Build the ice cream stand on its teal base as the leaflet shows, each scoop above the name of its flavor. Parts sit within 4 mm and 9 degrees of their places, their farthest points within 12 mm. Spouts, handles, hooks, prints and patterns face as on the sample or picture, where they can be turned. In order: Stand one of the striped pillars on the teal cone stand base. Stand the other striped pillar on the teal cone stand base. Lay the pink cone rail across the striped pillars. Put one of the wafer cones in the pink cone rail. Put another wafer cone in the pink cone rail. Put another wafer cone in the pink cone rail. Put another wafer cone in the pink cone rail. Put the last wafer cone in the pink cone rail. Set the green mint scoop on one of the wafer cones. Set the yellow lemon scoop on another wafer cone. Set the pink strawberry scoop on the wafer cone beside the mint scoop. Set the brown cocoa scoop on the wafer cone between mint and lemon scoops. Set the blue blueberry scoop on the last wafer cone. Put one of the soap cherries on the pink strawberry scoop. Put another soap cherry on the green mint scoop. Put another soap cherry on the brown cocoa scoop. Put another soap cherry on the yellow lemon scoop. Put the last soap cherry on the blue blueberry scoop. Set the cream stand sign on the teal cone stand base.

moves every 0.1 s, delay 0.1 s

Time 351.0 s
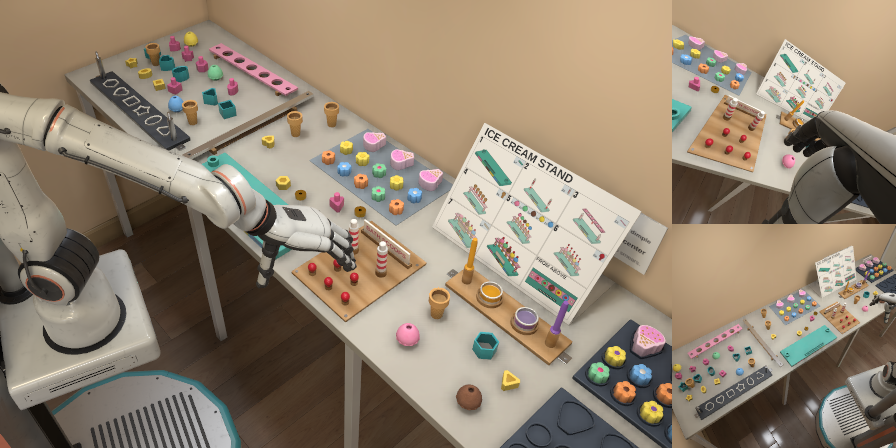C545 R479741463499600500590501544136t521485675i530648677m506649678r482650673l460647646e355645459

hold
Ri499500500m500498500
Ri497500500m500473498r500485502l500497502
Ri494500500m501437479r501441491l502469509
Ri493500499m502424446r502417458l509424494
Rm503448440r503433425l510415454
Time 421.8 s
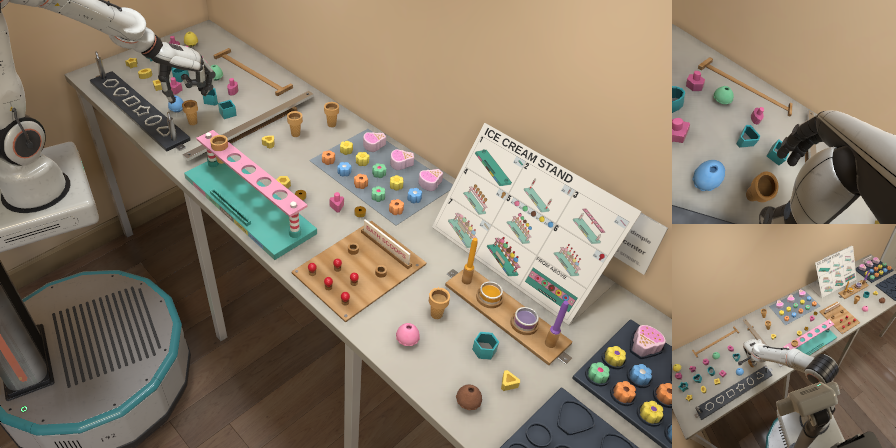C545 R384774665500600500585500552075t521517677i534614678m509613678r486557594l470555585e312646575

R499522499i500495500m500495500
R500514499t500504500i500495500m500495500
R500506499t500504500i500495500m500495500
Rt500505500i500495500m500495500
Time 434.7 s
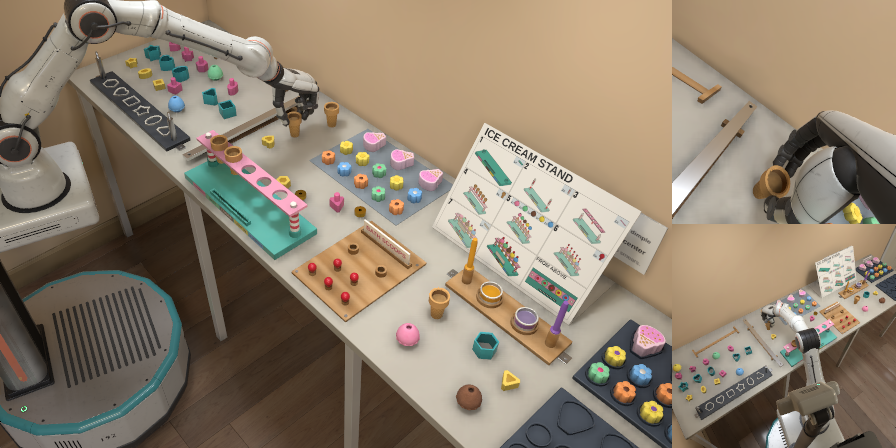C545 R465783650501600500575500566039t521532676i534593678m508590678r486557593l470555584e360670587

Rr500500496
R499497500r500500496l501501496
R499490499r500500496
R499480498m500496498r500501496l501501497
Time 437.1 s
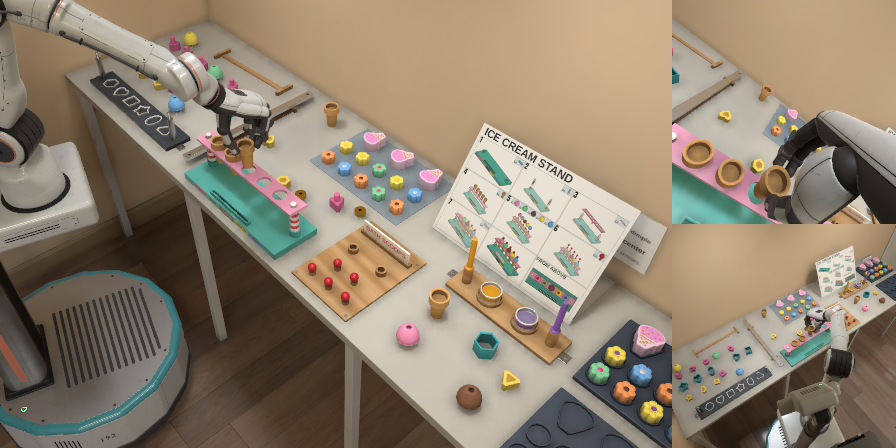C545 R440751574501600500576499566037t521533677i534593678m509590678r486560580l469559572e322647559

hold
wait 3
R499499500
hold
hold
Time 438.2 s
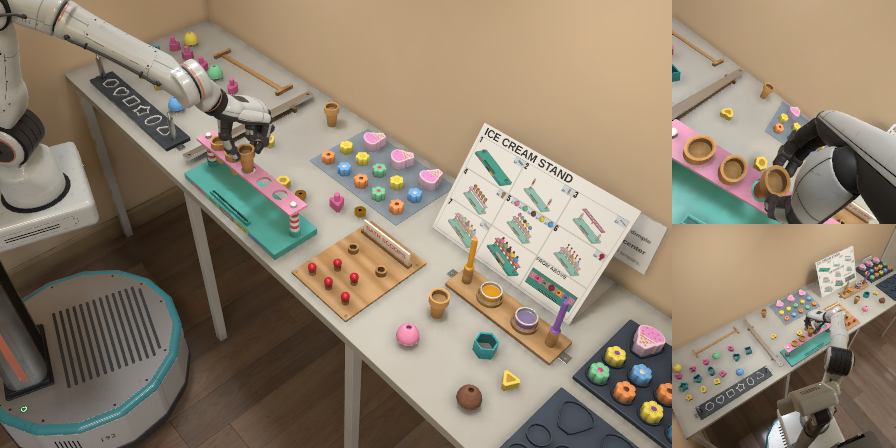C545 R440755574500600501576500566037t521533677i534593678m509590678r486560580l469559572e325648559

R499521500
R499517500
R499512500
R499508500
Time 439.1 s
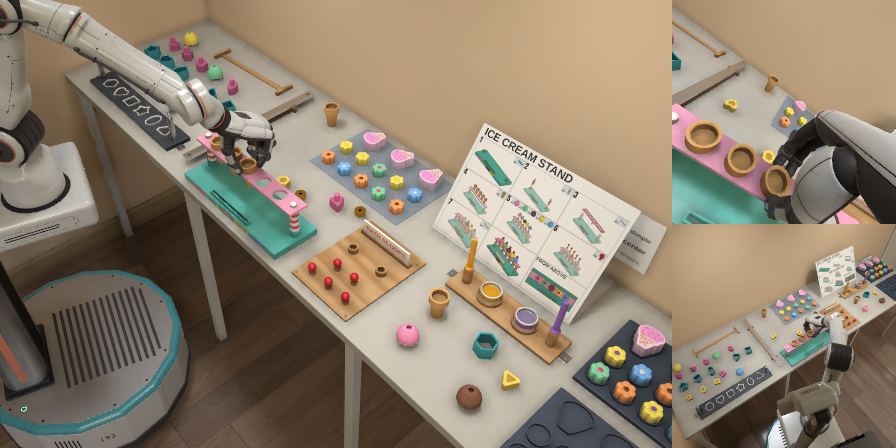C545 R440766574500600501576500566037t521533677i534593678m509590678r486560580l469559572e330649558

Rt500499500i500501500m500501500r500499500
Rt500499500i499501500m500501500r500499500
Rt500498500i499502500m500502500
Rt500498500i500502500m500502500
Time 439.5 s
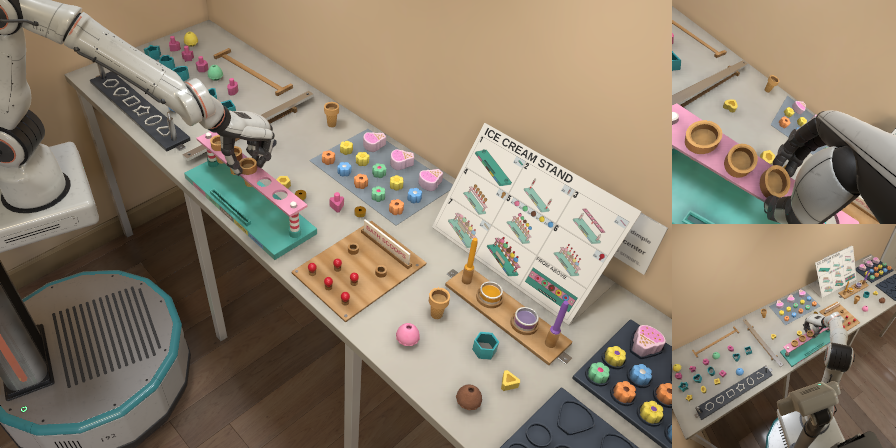C545 R440766574500600501576500566041t521531677i534594678m509592678r486560580l469559572e330649558

Rt500495500i500507500m500507500r500500502l500499502
Rt500491500i500512500m500514500r500499502
R499499500t500487500i500516500m500518500r500498508l501497507
Rt500486500i500516500m500518500l501498504
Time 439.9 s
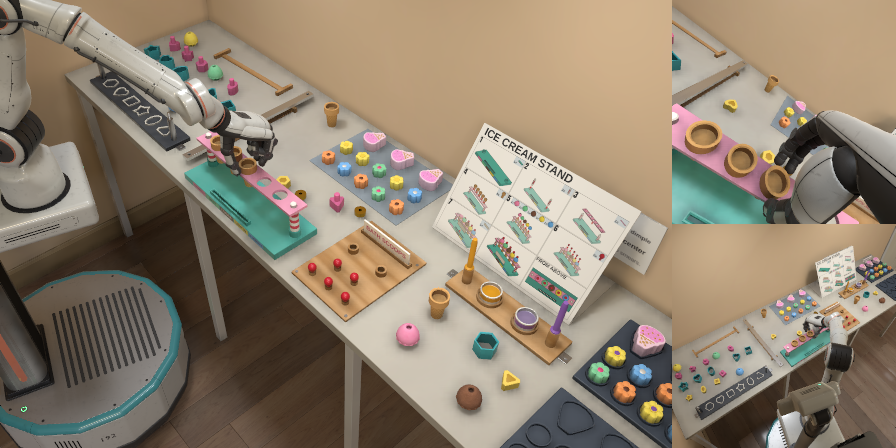C545 R440765574500600501576500566054t521526677i534602678m509600678r486559581l469559574e330649558

Rt501491500l501497505
Rt501498500r500500503l501498504
Rr500500503
Rr499500503l501500503
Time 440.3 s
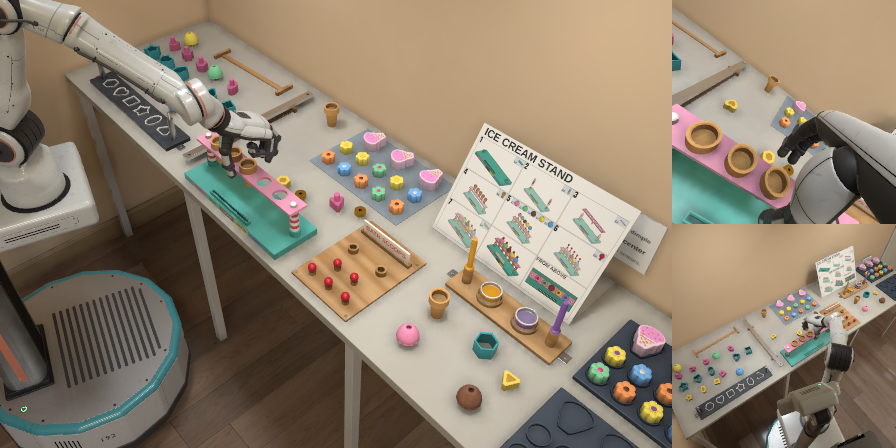C545 R440765574500600501576500566083t521513677i534617678m509617678r486557589l470555581e330649558

R499498500r499500503
R499494500r500500503l500501502
R499488500
R500483500
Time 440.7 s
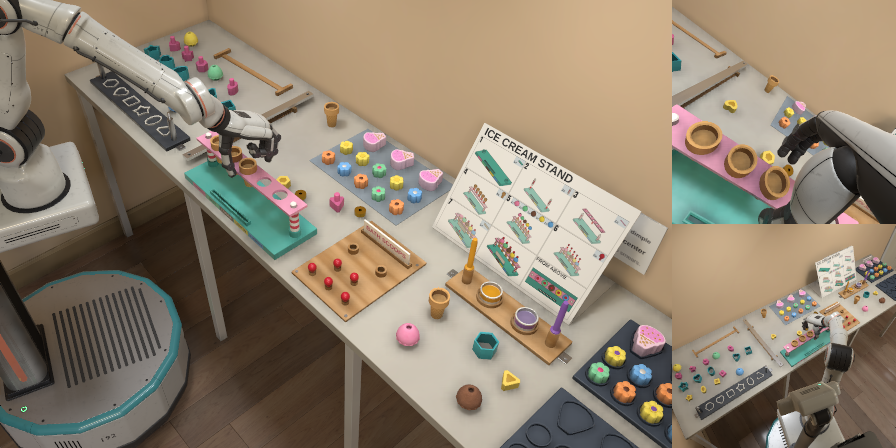C545 R440765574500600501576500566082t522514677i534618678m509618678r486557593l470555584e330649558

R499481500
R499483500
R499487499
R500492500
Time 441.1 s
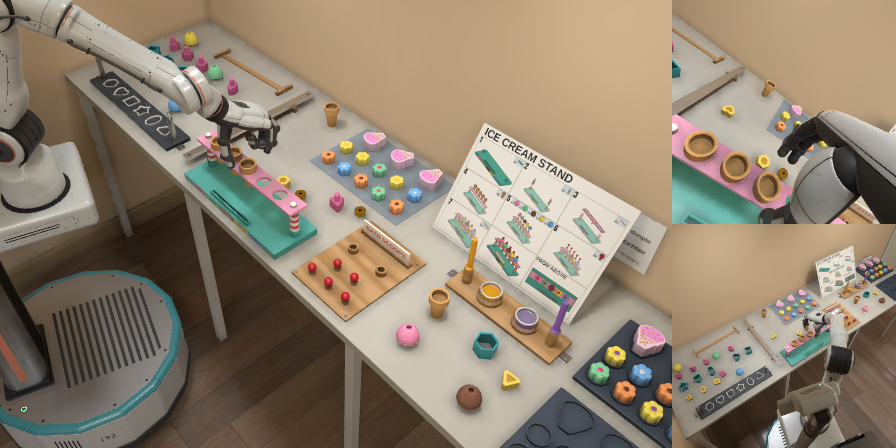C545 R440757574500600501576499565082t522514677i534618678m509618678r486557594l470555584e326648559

hold
R499500500
hold
hold
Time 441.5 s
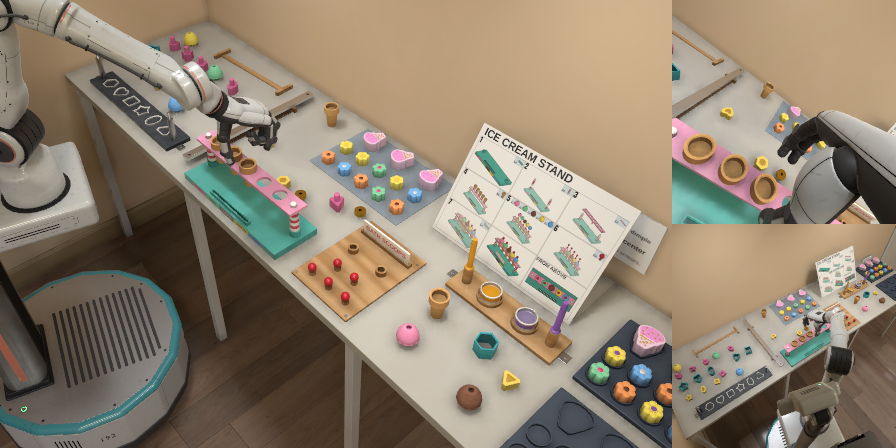C545 R440756574500600501576500566082t522514677i534618678m509618678r486557594l470555584e326648559

hold
B501497500
B505489500
B511477500
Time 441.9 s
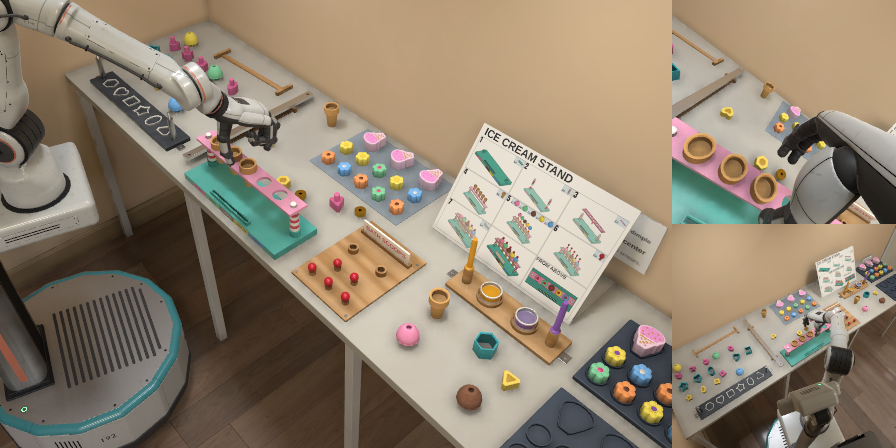C545 R440755574500600501576500566082t522514677i534618678m509618678r486557594l470555584e326648558

B517465500
B521456500
B524451500
B526446499
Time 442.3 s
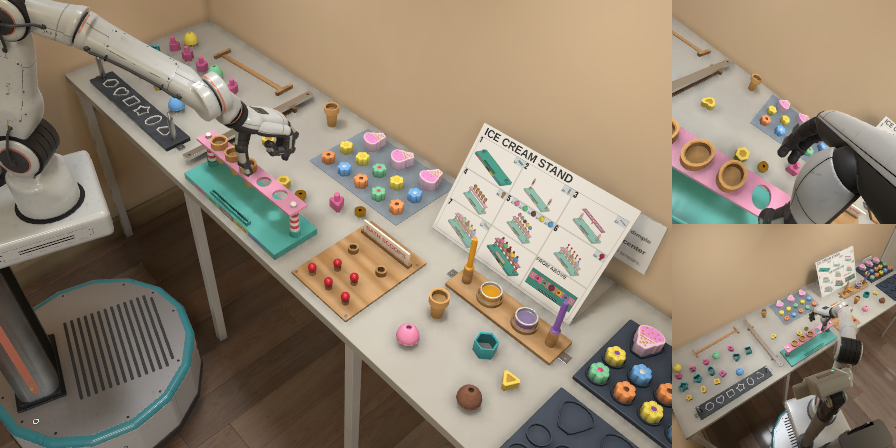C545 R454756562500600501576500565082t522514677i534618678m509618678r486557594l470555584e338648549

B526446499
B525447500
B524450500
B521457500
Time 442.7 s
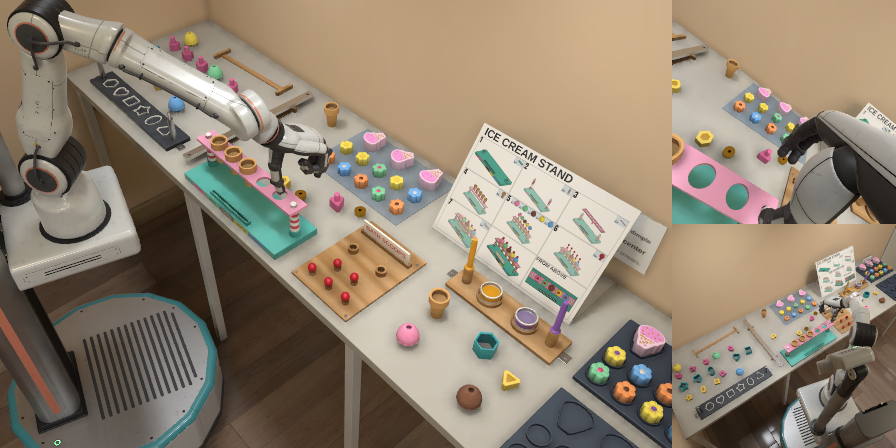C545 R475756545500600501576500565082t522514677i534618678m509618678r486557594l470555584e359648532

B516468500
B511478500
B505489500
hold
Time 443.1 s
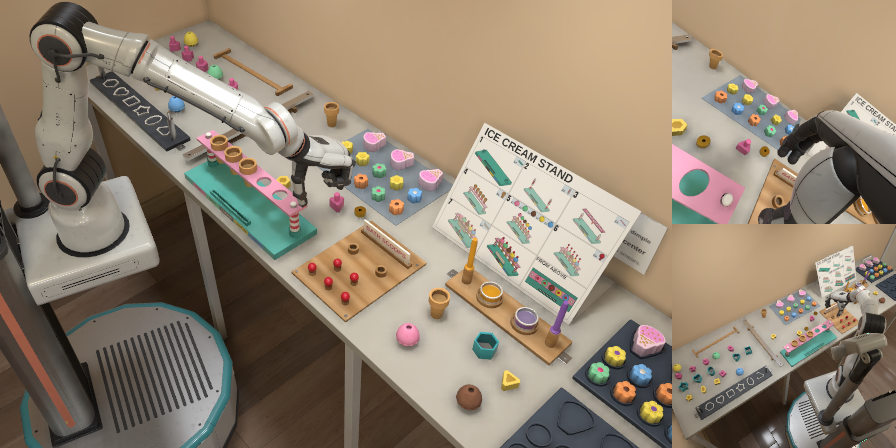C545 R487756536499600501576500565082t522514677i534618678m509618678r486557594l470555584e372648522

hold
hold
hold
hold
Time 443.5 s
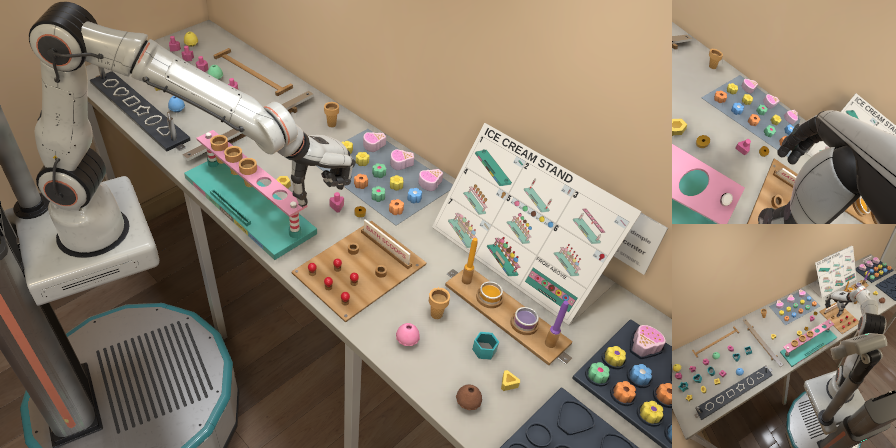C545 R487756536500600501576500565082t522514677i534618678m509618678r486557594l470555584e372648521

hold
R500493507
R500488516
R501489532
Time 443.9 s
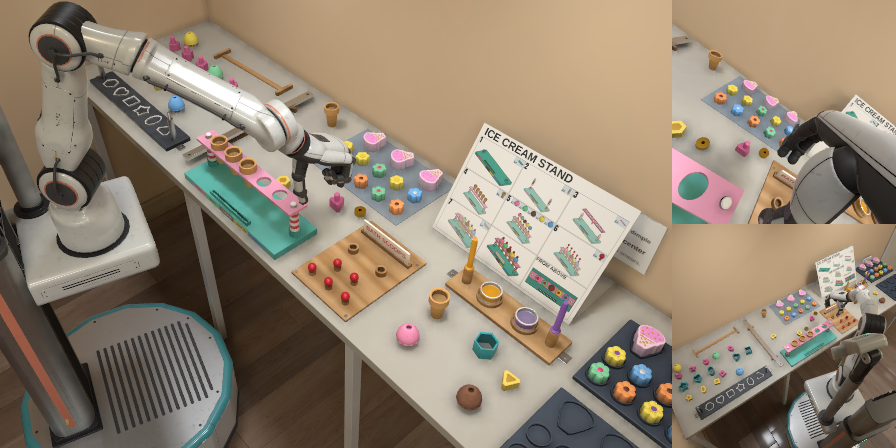C545 R487754539500600501576499565082t522514677i534618678m509618678r486557594l470555584e372648521

R502494545
R503499552
R502502554
R502505555
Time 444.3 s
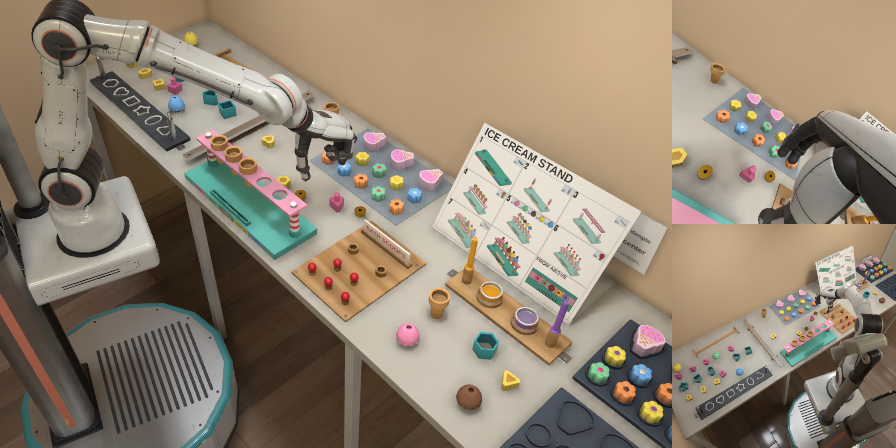C545 R488752558499600500576500565082t522514677i534618678m509618678r486557594l470555584e372647525

R502506554
R503505554
R503506554
R502506554
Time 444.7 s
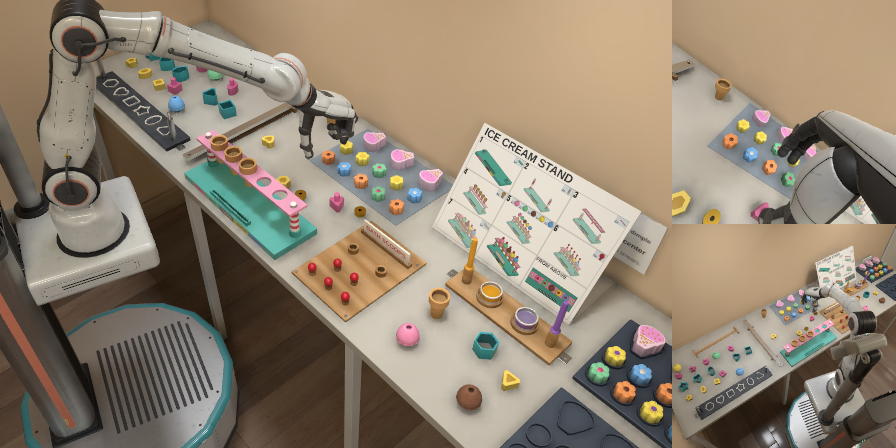C545 R489755582499600500576501565082t522514677i534618678m509618678r486557594l470555584e376649531

R502506553
R502505554
R503506554
R503506554
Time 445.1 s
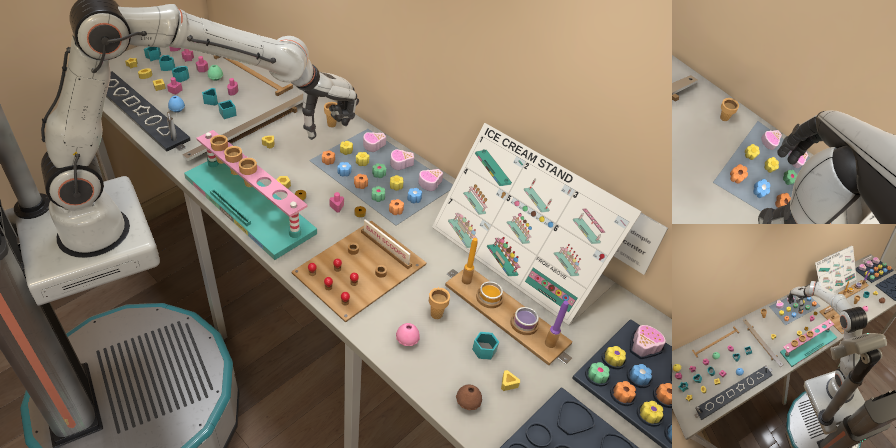C545 R490758607499600500576501565082t522514677i534618678m509618678r486557594l470555584e383652539

R502506553501499499500
R502505553
R503506554
R503507554
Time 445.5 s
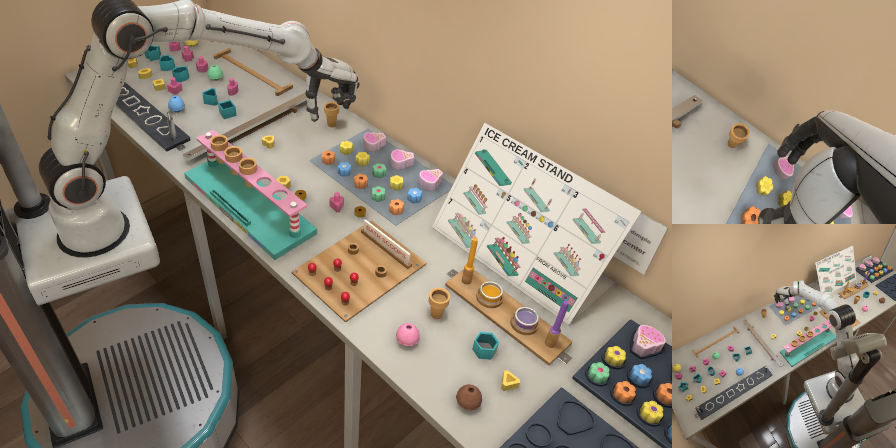C545 R492761630499600499575501566082t522514677i534618678m509618678r486557594l470555584e389658550

R502507552
R503508551
R503509546
R502510534
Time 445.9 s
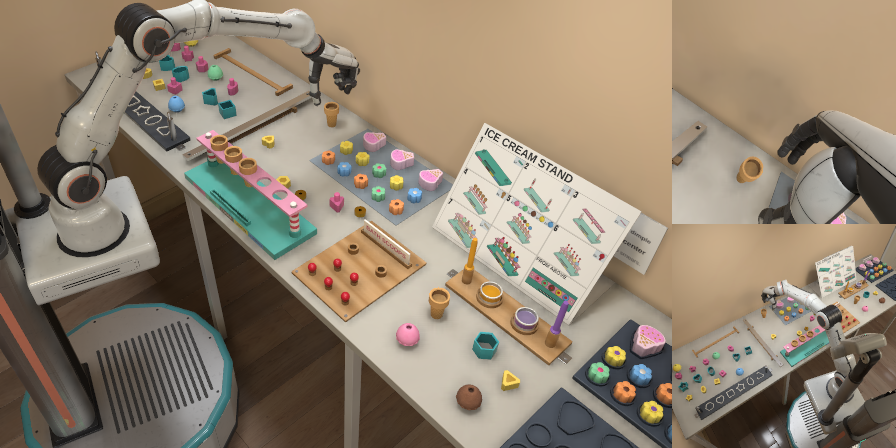C545 R493765654499600499575501566082t522514677i534618678m509618678r486557594l470555584e396668562

R501509521
R501504508
R501500501
hold
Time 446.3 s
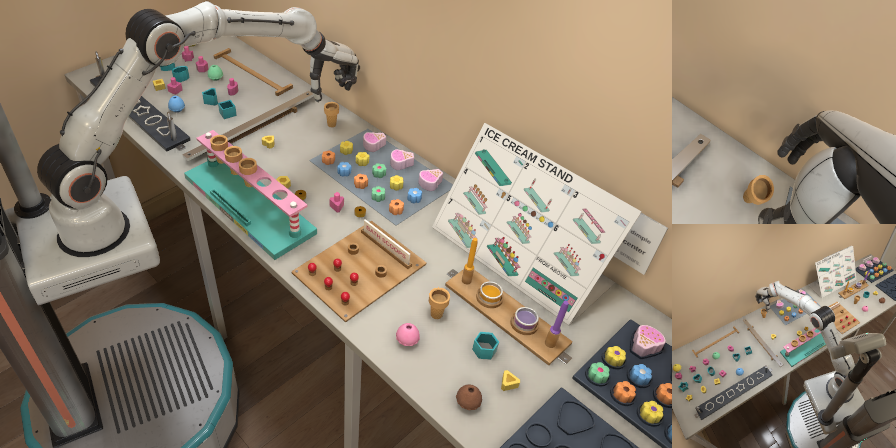C545 R493768662500600500575500566082t522514677i534618678m509618678r486557594l470555584e399674569

hold
hold
hold
R500499498
R500499497
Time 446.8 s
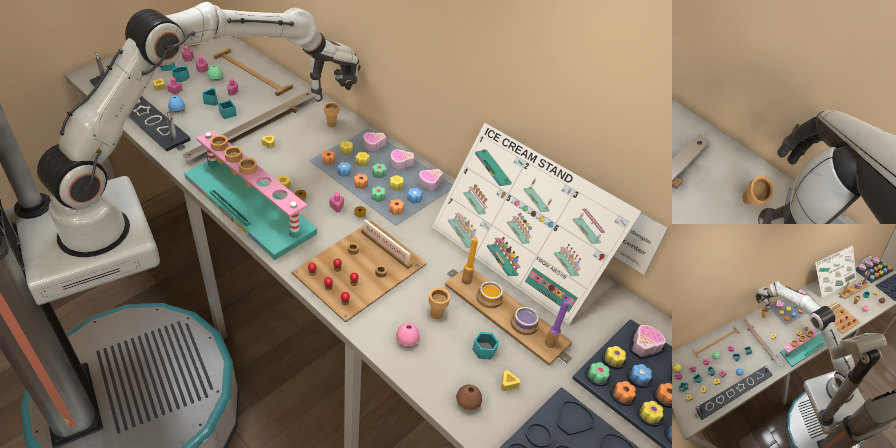C545 R493768662500600500575500566082t522514677i534618678m509618678r486557594l470555584e399674569

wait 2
R499498499
hold
R499502499t500505500i500496500m500495500
R499508499
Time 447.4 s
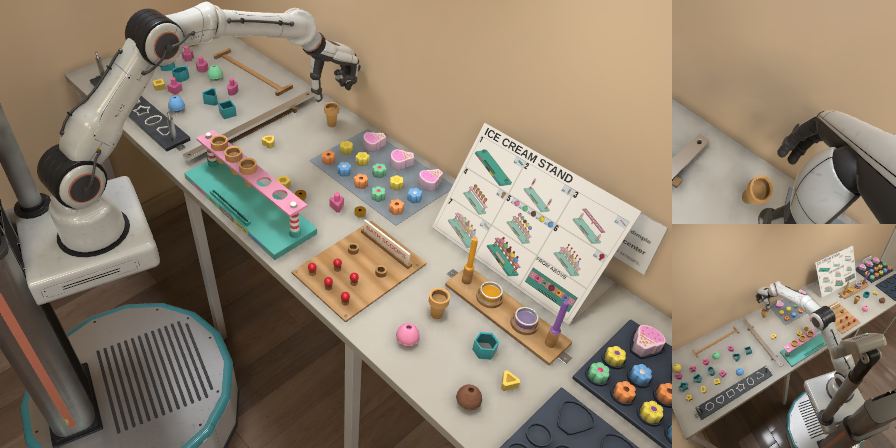C545 R493768662500600500575500566082t522514677i534618678m509618678r486557594l470555584e399674569

R499516499i500496500m500495500
R499521500t499504500i500495500m500495500
R498522499i500495500m500495500
R499519499t500504500i500494500m500495500
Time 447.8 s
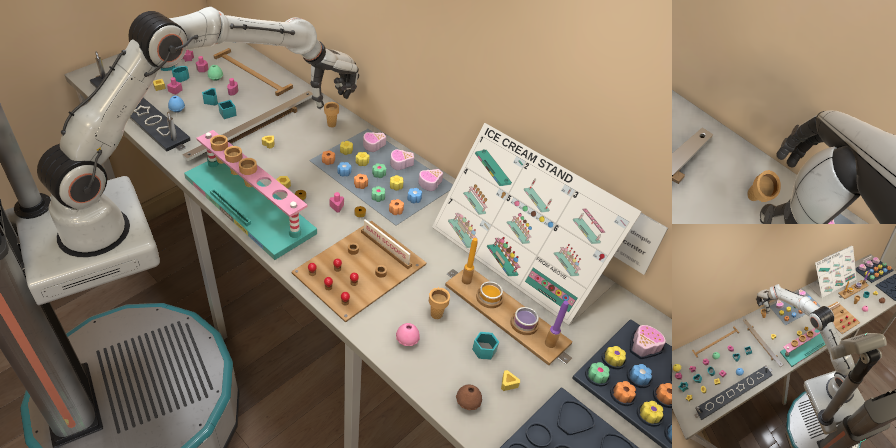C545 R493776662500600500575500566069t521520677i533611678m509610678r486557594l470555584e400676570

R500515499t500504500i500494500m500495500
R499512499t500504500i500494500m500495500
R499506499t500505500i500494500m500495500
Rt500505500i500493500m500495500
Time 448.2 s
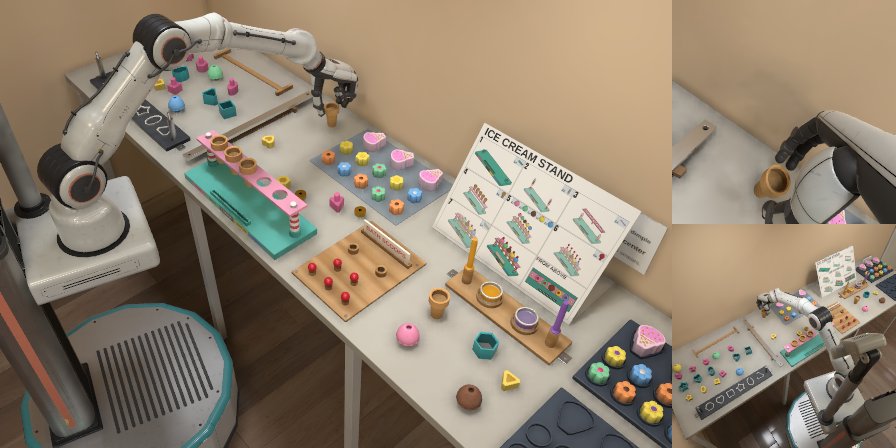C545 R493782662500600500575500566057t521525677i533604678m509604678r486557594l470555584e401678571

Rt500505500i500493500m500495500
Rt500505500i500493500m500495500
Rt500505500i500493500m500495500
Rt500506500i500493500m500495500
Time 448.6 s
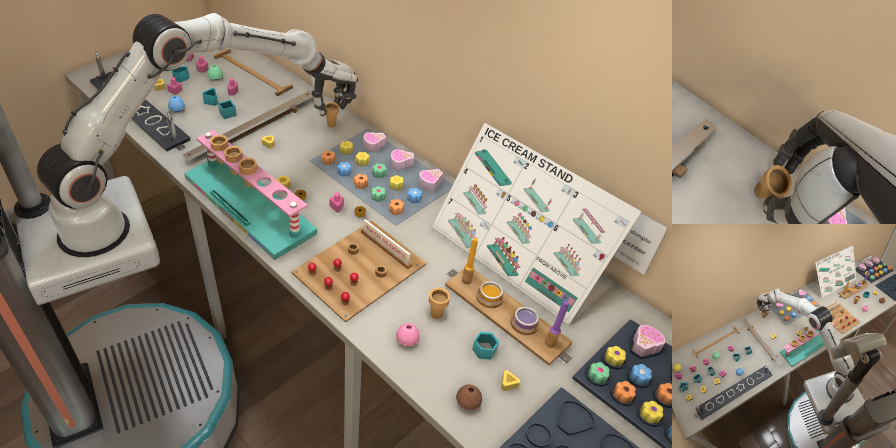C545 R493783662500600500575500566043t521531677i534595679m509597678r486557594l470555584e401679571

Rt500501500i500498500m500495500
Ri500499499m500495500
Rm500495500
Rm500494499
